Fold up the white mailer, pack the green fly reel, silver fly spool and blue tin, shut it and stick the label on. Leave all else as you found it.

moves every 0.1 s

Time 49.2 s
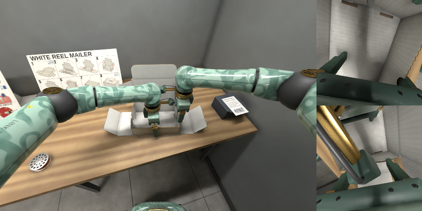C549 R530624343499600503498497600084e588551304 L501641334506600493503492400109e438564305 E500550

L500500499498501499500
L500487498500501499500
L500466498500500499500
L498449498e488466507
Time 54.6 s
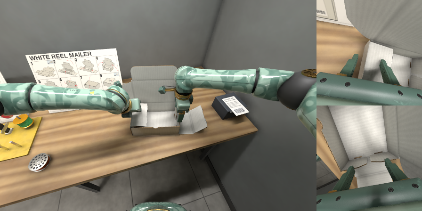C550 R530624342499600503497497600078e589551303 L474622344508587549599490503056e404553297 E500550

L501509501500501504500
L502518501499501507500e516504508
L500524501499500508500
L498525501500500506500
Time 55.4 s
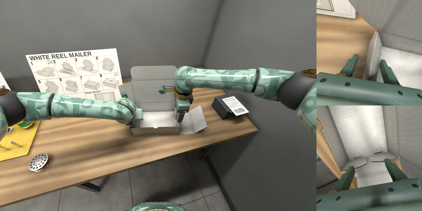C550 R530624342499600503497497600078e589551303 L473637344499587549600499502057e410560298 E500550

hold
hold
L498501501500500501460
L498501501500500501460
L498501501500500501460
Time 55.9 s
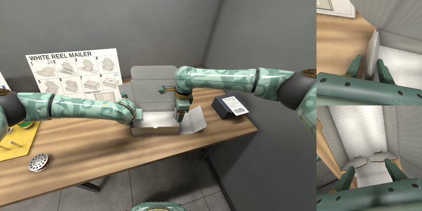C550 R529624342499600502497497600078e588551303 L473637344500587549600499502027e410560298 E500550

L496500502500499501474
hold
hold
hold
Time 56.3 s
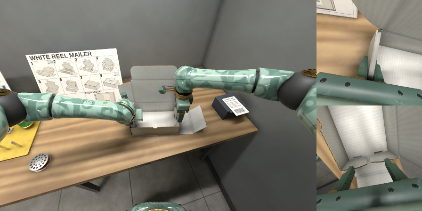C550 R530624342499600502498497600078e589551303 L472637344498587549600501503010e411560298 E500550

hold
hold
L501499501500501498500
hold
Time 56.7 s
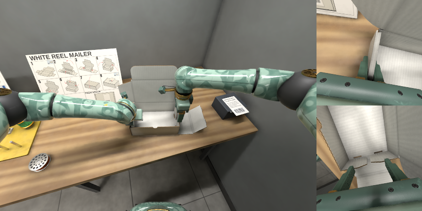C550 R530624342499600503498497600078e589551303 L472637344497587549600502503009e411560298 E500550

hold
hold
hold
L501502502500501498507
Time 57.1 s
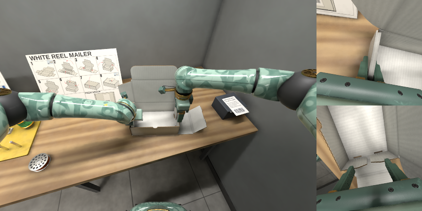C550 R530624342499600503498497600078e589551303 L472637344497587549600502503009e411560298 E500550

L500505502
L500510501
L500512501
L500516500
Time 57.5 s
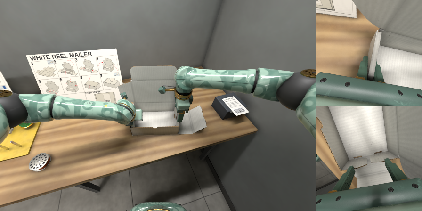C550 R530624342499600503498497600078e588551304 L472639345499587549600500502010e411561298 E500550

L500518500
L500517500
hold
L500514501
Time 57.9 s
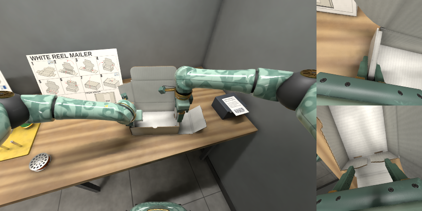C549 R530624342499600502498498600078e588551304 L472640345498588548600500502010e411562298 E500550

hold
hold
R503488500499504499479 L500513501501501500519
R506469499498509499500 L500512501
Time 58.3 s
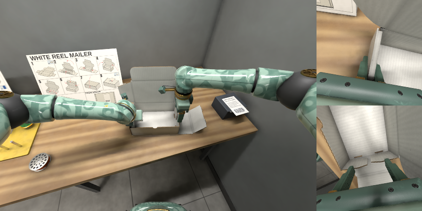C550 R530623342500600501500499600075e589550304 L472640345499588548600500502020e411561298 E500550

R511461500499519499500e511468499
R517468499500528499500
R522477500500532500500
R523484501501533501500
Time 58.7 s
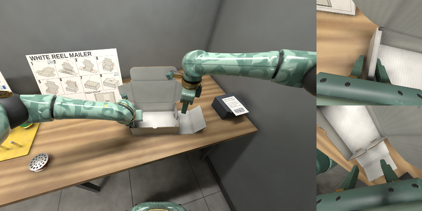C550 R536609341500600501535499594056e595539302 L472640345500588547600499501029e411561298 E500550

R526492503503533500500 L498510502
R529500504505532500500 L498509502
R533509505508531500500
R536515506510531499500
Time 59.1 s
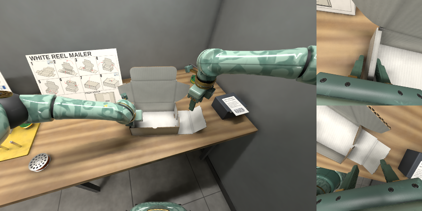C550 R547608341501600507570495572056e604535297 L472640345500588547600499501029e410561298 E500550

R537518507510531499500
R538519508510531499500
R539520507511531499500
R537521507511530499500
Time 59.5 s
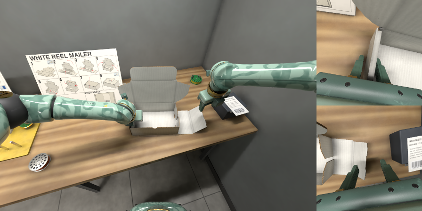C550 R565616344510597521595485527056e612538292 L472640345500588547600499501029e410561298 E500550

R530530505508523499500
R520540503505514499500e500518499
R509538502502507500500
R497529501502502501500
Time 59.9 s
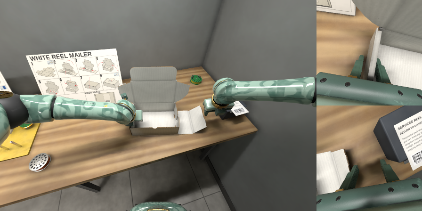C550 R574630345516595526598483502056e614544291 L472640345500588547600500501029e410562298 E500550

R476517502506499504500
R457505504510498507500
R443492503512498510500
R445477505513499510500e489498509 L499509501
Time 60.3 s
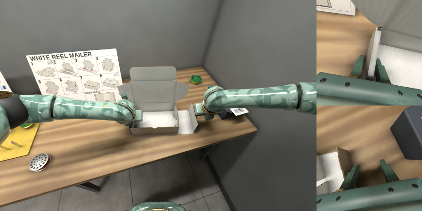C550 R560633346508592537600491502056e610549293 L472640345500588547600499501029e410561298 E500550

R458468503511500511500 Le503503501
R469469502507500512500
R475477502504499511500
R475488502501499509500
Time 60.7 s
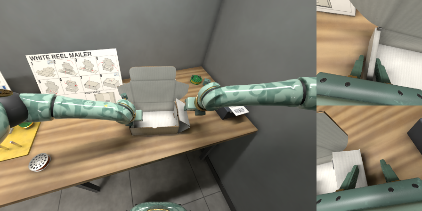C550 R545621347494587548600506501056e609546294 L472640345500588547600500501029e411561298 E500550

R473495501500500507500
R472499500500500505500
R472501500
R474502500
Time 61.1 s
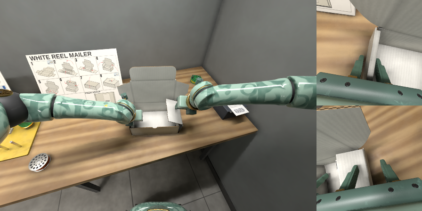C550 R534619347487587549599514502056e604548297 L472640345500588547600500501029e411561298 E500550

R478505500500500499500
R482507500500500497500
R490506500
R496503500
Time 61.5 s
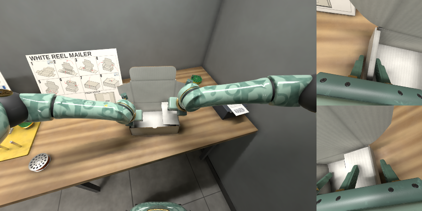C550 R527621347490587549599511502056e597549300 L472640345500588547600499501029e411561298 E500550

hold
R500501501
R500502501500500499500
R498509503500499496500e489499505
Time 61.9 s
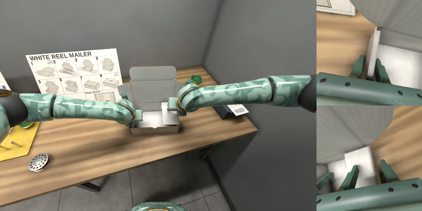C550 R526621347490587549599511502056e596550300 L472640345500588547600500501029e411561298 E500550

R497517504500498492500e482503507
R499522504500499492500e483509505
R502526502500500494500e488513502
R504527501
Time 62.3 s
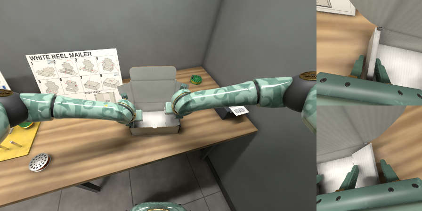C550 R526630348498587549600501503056e590552303 L472640345500588547600500501029e411561298 E500550

R505526501
R503517500
hold
hold
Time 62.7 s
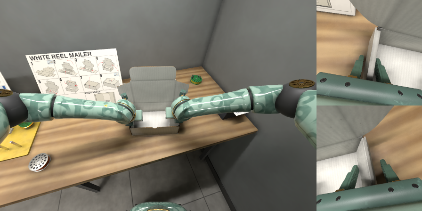C550 R527637348498587549600500503056e589557302 L472640345500588547600500501029e411560298 E500550

hold
R502500501499500500460
R502500501499500500460
R502500502500500500460
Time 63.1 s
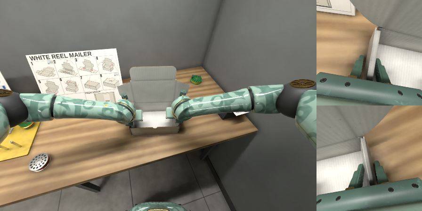C550 R527637348498588548600501503028e590557302 L472640345500588547600499501029e411561298 E500550

R502500502500500499480
hold
hold
hold
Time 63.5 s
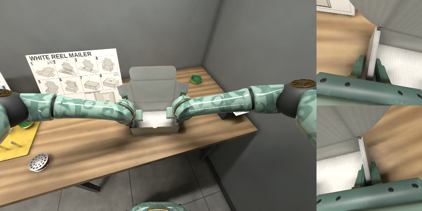C550 R528637348499588548600500503010e590556302 L472640345500588547600500501029e411561298 E500550

hold
hold
hold
hold
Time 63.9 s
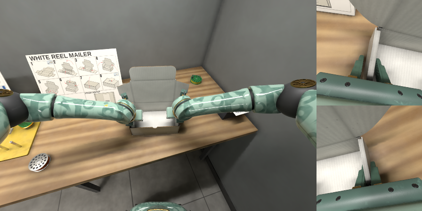C550 R528637348499588548600499503009e590556302 L472640345500588547600500501029e411561298 E500550

hold
hold
hold
hold
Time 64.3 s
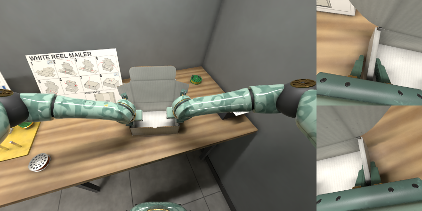C550 R528637348499588548600499503009e590556302 L472640345500588547600500501029e411561298 E500550

R497503501500500501507
R497506501
R497510501
R497515500500500500500
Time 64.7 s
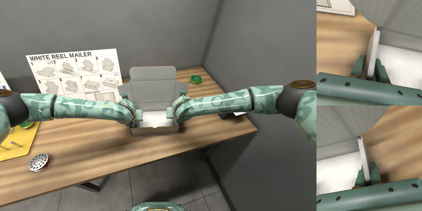C550 R528638349499587549600500504010e589557302 L472640345500588547600500502029e411561299 E500550

R497517500
R497517500
R497516500
hold
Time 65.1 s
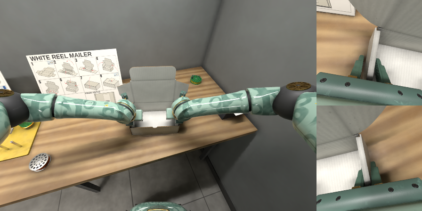C549 R528640349499588547600500503010e589559302 L472640345499588547600500502029e411561299 E500550

R497513501502499501507
hold
hold
hold
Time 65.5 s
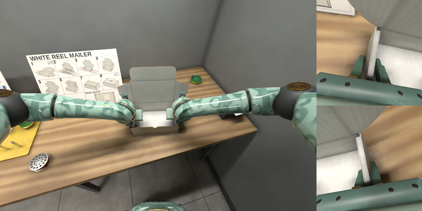C549 R528640349499588547600500504010e589559302 L472640345500588547600500501029e411561299 E500550

hold
hold
hold
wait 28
E513497
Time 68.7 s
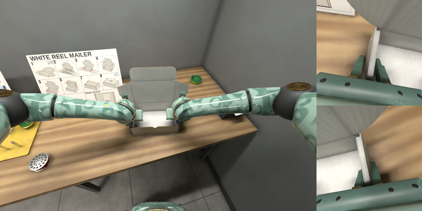C549 R528640349499588547600500504010e589559302 L472640345500588547600500501029e411561299 E500550

E539491
E573483
E606475
E631469
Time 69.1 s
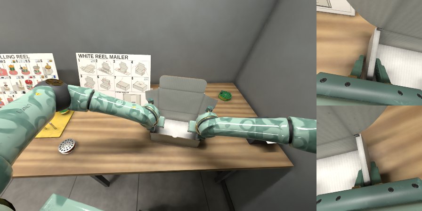C545 R563641335513588545596500473010e606560272 L508641349514588545596500471029e436562323 E518546

E646465
E649465
E639467
E617472
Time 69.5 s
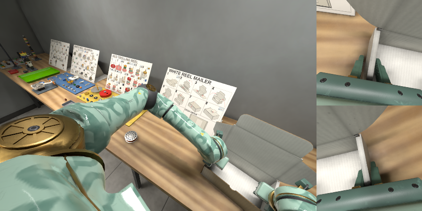C538 R608644288534588532569500427010e613563212 L569644328535588532567500426029e493565344 E549539

E585480
hold
hold
hold
